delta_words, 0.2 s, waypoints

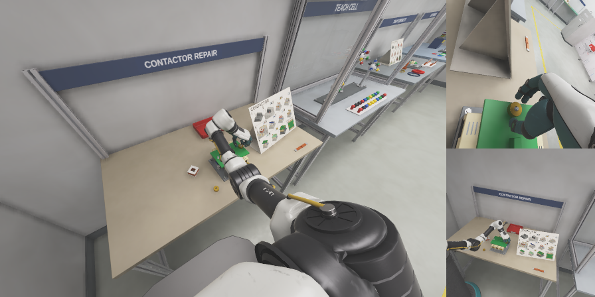R 99 585 595, 0 100 0, 99 0 17, 36, tips 15 21 124, 23 72 125, 6 73 125, -10 40 66, -21 39 60. Base. Head -32 46. Camera 709, 0 72 69, 100 0 0

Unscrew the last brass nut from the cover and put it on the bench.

R down 9 tipaway 0 open 1t500500500i500500500m500500500r500500500l500500500 B500500500
